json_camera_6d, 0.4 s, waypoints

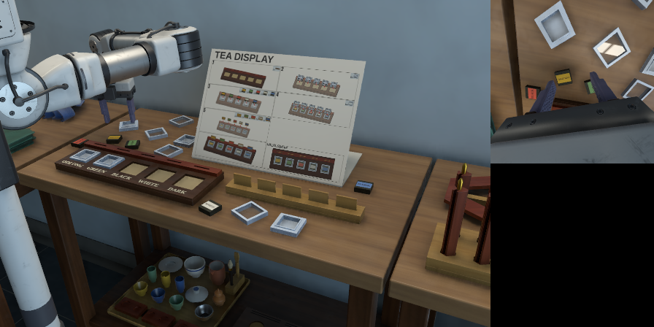R -369 -134 1392, 5 85 52, 100 0 -8, 66. Base. Camera 1377, -4 -89 -46
{"arm": {"position": [-0.369, -0.134, 1.392], "rotation": [0.068, -0.526, 0.848, 0.997, -0.004, -0.083], "gripper": 0.066}, "base": [0.000, 0.000, 0.000]}

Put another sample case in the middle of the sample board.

{"arm": {"position": [-0.372, -0.158, 1.487], "rotation": [-0.148, -0.459, 0.876, 0.988, -0.104, 0.113], "gripper": 0.066}, "base": [0.000, 0.000, 0.000]}
